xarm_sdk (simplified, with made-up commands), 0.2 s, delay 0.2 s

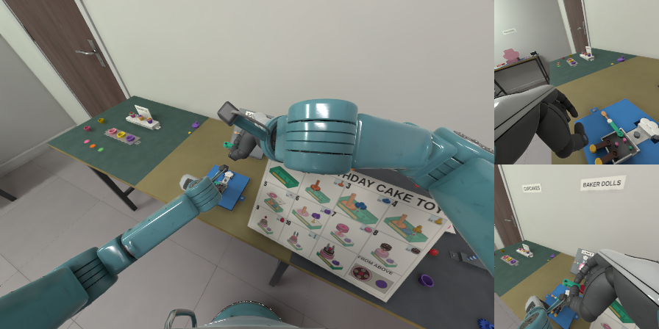R 421 29 341, 17 61 -78, 96 -26 0, 0, tips 18 35 106, 19 56 108, 7 43 69. L 514 167 64, 42 -15 -90, -40 -92 -3, 5, tips 17 -32 106, 18 -62 108, 7 -43 74. Base. Head 0 48. Camera 139 1 604, 67 0 -74, 0 -100 0
right.set_servo_cartesian([420.8, 28.7, 341.2, 179.8, -39.0, 74.8])
right.set_gripper_position(0)
right.move_thumb(18.0, 35.2, 106.1)
right.move_index(18.6, 55.7, 107.8)
right.move_middle(6.6, 43.5, 69.1)
left.set_servo_cartesian([514.4, 167.0, 64.0, -177.8, -26.1, -24.5])
left.set_gripper_position(47)
left.move_thumb(17.1, -32.3, 106.2)
left.move_index(17.8, -61.9, 108.2)
left.move_middle(6.7, -43.3, 74.1)
base.move(0.0, 0.0, 0.0)
head.move(0.0, 48.0)

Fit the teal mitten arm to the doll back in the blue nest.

right.set_servo_cartesian([463.8, 63.3, 261.2, 179.6, -35.4, 69.4])
right.move_thumb(18.0, 36.7, 105.5)
right.move_index(18.6, 54.0, 106.9)
right.move_middle(6.5, 43.4, 69.5)
left.set_servo_cartesian([514.1, 206.2, 71.3, -177.2, -43.6, -25.5])
left.set_gripper_position(48)
left.move_thumb(17.0, -32.2, 106.2)
left.move_index(17.5, -61.8, 108.1)
left.move_middle(6.6, -43.5, 73.6)
base.move(-0.1, -0.2, 0.0)
head.move(0.1, 48.0)
